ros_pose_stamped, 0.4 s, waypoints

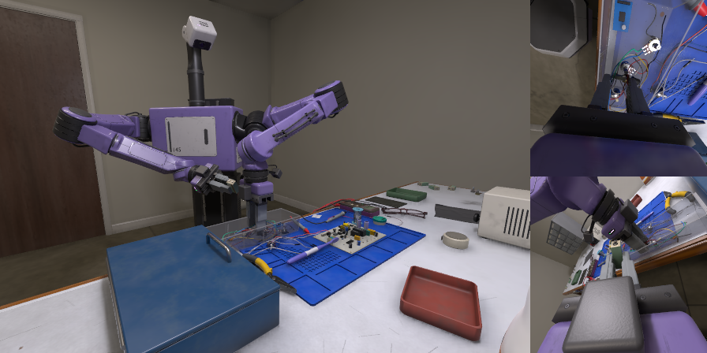R 304 200 125, 39 91 -15, 69 -40 -60, 16. L 381 295 38, 0 -1 -100, 71 71 0, 30. Camera 1009 419 294, -97 -15 -19, -15 99 -1
right_pose: {position: {x: 0.3039, y: 0.1995, z: 0.1247}, orientation: {x: -0.735, y: -0.189, z: -0.400, w: 0.514}}
right_gripper: {position: 0.0157}
left_pose: {position: {x: 0.3806, y: 0.2955, z: 0.0377}, orientation: {x: 0.383, y: 0.924, z: -0.002, w: 0.001}}
left_gripper: {position: 0.0301}

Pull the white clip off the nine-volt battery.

right_pose: {position: {x: 0.3040, y: 0.1997, z: 0.1247}, orientation: {x: -0.735, y: -0.189, z: -0.400, w: 0.514}}
right_gripper: {position: 0.0000}
left_pose: {position: {x: 0.3806, y: 0.2998, z: 0.0938}, orientation: {x: 0.356, y: 0.934, z: -0.019, w: 0.002}}
left_gripper: {position: 0.0441}
